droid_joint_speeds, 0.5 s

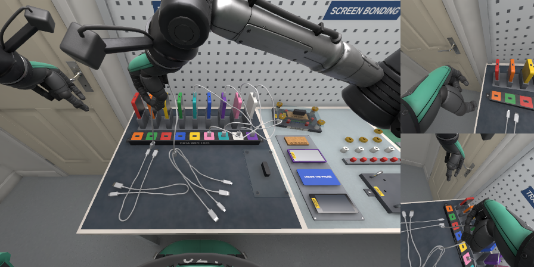R joints 95 21 -71 116 66 -80 51, 390 109 284, 6 7 -100, 72 69 9, 0, tips 17 38 107, 20 52 108, 6 45 64, -10 42 58, -22 41 52. L joints 112 89 -91 131 67 -79 83, 448 321 254, 16 -23 -96, -82 -58 0, 26, tips 15 -18 124, 15 -76 125, 7 -44 74, -10 -40 66, -21 -39 59. Torso joints 286. Base. Head 0 43. Camera 118 0 489, 67 0 -74, 0 -100 0

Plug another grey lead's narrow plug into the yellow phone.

[-0.12, 0.39, 0.07, 0.34, 0.15, -0.01, -0.13, 1.00, 0.000, 0.000, 0.000, 0.000, 0.000, 0.000, 0.000, 0.000, 0.000, 0.000, 0.000, 0.000, 0.000, 0.000, 0.000, 0.00, 0.00, 0.00, 0.00, 0.00, 0.00, 0.00, 0.73, 0.000, 0.000, 0.000, 0.000, 0.000, 0.000, 0.000, 0.000, 0.000, 0.000, 0.000, 0.000, 0.000, 0.000, 0.000, -0.001, 0.000, 0.000, 0.000, 0.00, 0.00]
